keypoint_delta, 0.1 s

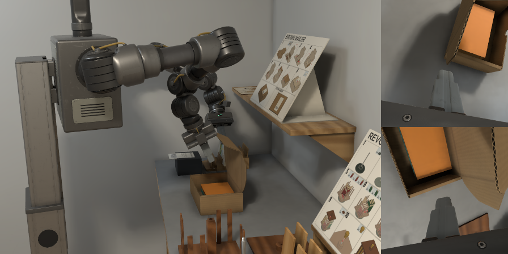R 57 503 1616, 40 91 10, 91 -41 13, 0. L 121 530 1938, 13 82 -56, -97 -2 -25, 0. Base. Camera 711, -1 23 97, 100 3 0

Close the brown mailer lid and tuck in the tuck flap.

R517496453476505521486504520 L500500500 B500500500
